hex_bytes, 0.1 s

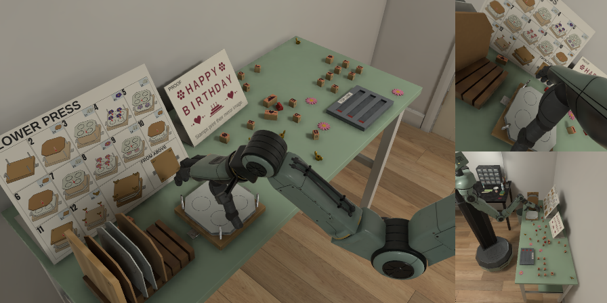R -54 760 619, -6 100 -2, -72 -2 69, 115, tips 19 -37 132, 28 149 133, 6 149 134, -16 149 129. Base. Camera 823, -1 69 72, 100 1 0

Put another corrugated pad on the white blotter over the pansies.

86F7FB7ED7F28DE7FE000800800800800800800800800800800800800800800800
